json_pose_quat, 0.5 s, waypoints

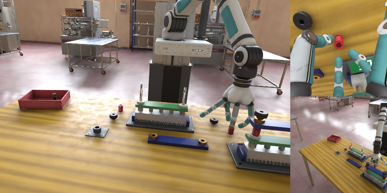R 635 221 53, 0 0 -100, 97 24 0, 42, tips 0 -28 147, 110 -36 132, 17 24 147, -17 24 147, -113 -37 129. Camera 1343 -81 411, -93 -6 -37, -8 100 4
{"arm": {"position": [0.635, 0.221, 0.053], "rotation": [0.002, -0.617, -0.787, 0.001], "gripper": 0.042, "thumb": [0.000, -0.028, 0.147], "index": [0.110, -0.036, 0.132], "middle": [0.017, 0.024, 0.147], "ring": [-0.017, 0.024, 0.147], "little": [-0.113, -0.037, 0.129]}}

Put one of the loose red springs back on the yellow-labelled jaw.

{"arm": {"position": [0.635, 0.221, 0.034], "gripper": 0.032, "thumb": [0.000, -0.021, 0.144], "index": [0.111, -0.036, 0.130], "middle": [0.013, 0.019, 0.144], "ring": [-0.013, 0.019, 0.144], "little": [-0.112, -0.037, 0.130]}}
